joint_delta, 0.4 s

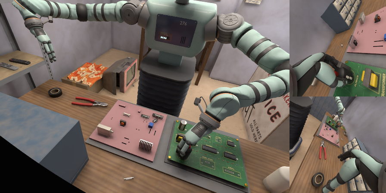R joints 2 80 18 88 144 -102 -31, 399 -500 201, -1 0 -100, 51 86 0, 81, tips 13 -10 103, 18 89 104, 3 90 105. L joints 64 61 -68 102 69 -53 48, 547 175 76, 0 0 -100, -86 51 0, 33, tips 13 -15 105, 20 -60 105, 5 -60 106. Torso joints 222. Camera 888 86 525, -76 -18 -62, -32 94 11

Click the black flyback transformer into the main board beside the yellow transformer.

Rt500500500m500500500 L497497500498494502502485t501485497i499507498m500508498
